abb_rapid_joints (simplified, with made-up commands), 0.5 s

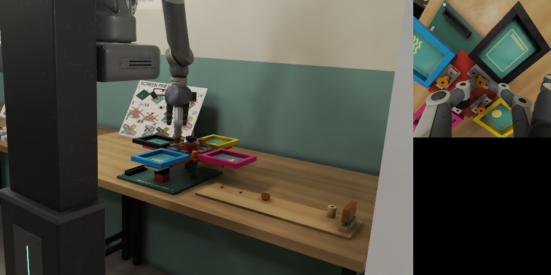R joints -22 52 -2 107 -1 24 -32, 538 176 941, 0 0 -100, 74 67 0, 24, tips 0 -25 176, 30 125 157, 0 22 178, -30 125 157. Torso joints 976. Base. Camera -595 -775 1267, 79 57 -22, 59 -80 5
MoveAbsJ [-22.2,51.8,-2.3,106.9,-1.3,24.4,-32.1], v10, fine, tool0;
g_MoveTo 23.9;
Set_thumb [0.0,-25.1,176.1];
Set_index [30.3,124.9,156.8];
Set_middle [0.0,22.1,177.8];
Set_ring [-30.3,124.7,157.0];
Set_torso [975.8];
Set_base [0.0,0.0,0.0];

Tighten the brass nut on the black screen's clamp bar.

MoveAbsJ [-12.8,52.2,9.1,107.0,-26.4,25.9,-75.8], v100, fine, tool0;
g_MoveTo 24.6;
Set_thumb [0.0,-25.2,176.1];
Set_index [30.3,124.5,156.4];
Set_middle [0.0,23.1,177.9];
Set_ring [-30.3,124.6,156.7];
